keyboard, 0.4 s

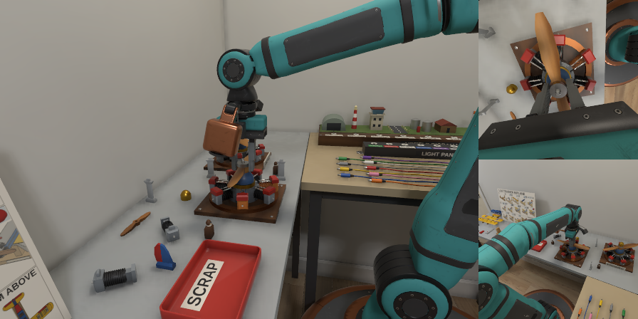R 1 247 675, 0 100 0, 97 0 -26, 31. Camera 341, -1 32 95, 100 3 0

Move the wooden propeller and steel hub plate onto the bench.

> r12 x31
